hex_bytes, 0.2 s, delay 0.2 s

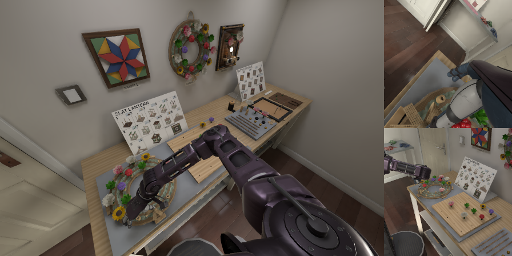R -203 616 130, 0 100 0, -80 0 -60, 81, tips 13 -11 103, 20 89 104, 5 90 105, -8 34 55, -18 33 50. Base. Head -26 44. Camera 709, 0 70 72, 100 0 0

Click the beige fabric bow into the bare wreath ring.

7F377A7CF7FD803847000800800800800800800800800800800800800800800800800800800800800
